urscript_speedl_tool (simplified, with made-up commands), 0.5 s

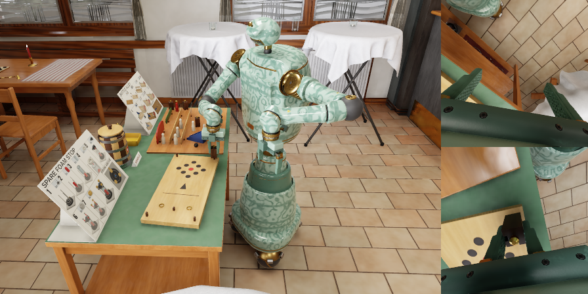R -48 866 1438, 0 100 0, 99 0 -15, 29. L 184 743 1128, 0 100 0, 47 0 -88, 110. Base. Camera 942, -1 51 86, 100 2 0

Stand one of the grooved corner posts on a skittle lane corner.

right: speedl(in_tool([0.000, 0.000, 0.025, 0.00, 0.00, 0.00]), a=5)
right: rq_move(210)
left: speedl(in_tool([0.000, 0.000, 0.000, 0.00, 0.00, 0.00]), a=5)
left: rq_move(0)
set_base([0.000, 0.000, 0.000])
